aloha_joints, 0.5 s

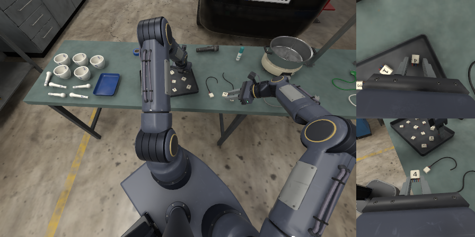R joints -24 75 4 52 30 63 76, 519 217 111, -29 68 -67, 91 42 3, 24. L joints 37 45 -3 80 -25 14 9, 537 573 20, 42 24 -88, 50 -87 0, 37. Torso joints 541. Camera 17 51 716, 31 35 -88, 75 -67 0
[0.654, 0.792, -0.060, 1.399, -0.442, 0.247, 0.150, 0.34, -0.414, 1.312, 0.061, 0.900, 0.519, 1.096, 1.331, 0.22, 0.541]

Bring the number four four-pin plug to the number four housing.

[0.658, 0.796, -0.056, 1.393, -0.441, 0.248, 0.147, 0.00, -0.414, 1.313, 0.061, 0.898, 0.519, 1.097, 1.332, 0.01, 0.541]
